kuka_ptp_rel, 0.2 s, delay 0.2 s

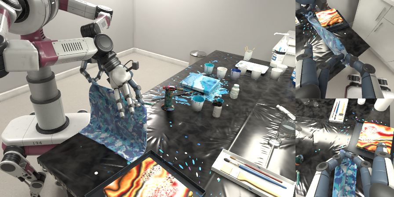R joints 46 77 122 118 39 73 -13, 528 -467 991, 55 -31 -78, -50 -87 0, 0, tips 0 -8 146, 23 87 142, 0 8 148, -23 87 141. L joints 74 -1 85 101 56 43 -65, 350 -285 1002, 4 -75 -66, -100 -8 2, 1, tips 0 11 145, 23 -86 142, 0 -7 147, -23 -86 142. Torso joints 285. Camera 471 -1117 1396, 12 85 -51, 99 -12 3

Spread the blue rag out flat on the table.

R: PTP_REL {A1 0.85, A2 -6.85, A3 -2.30, A4 -6.37, A5 -2.07, A6 0.31, A7 0.66}
L: PTP_REL {A1 -1.92, A2 1.61, A3 -1.47, A4 -1.34, A5 -4.16, A6 2.15, A7 4.98}
L: GRIP(0.0)
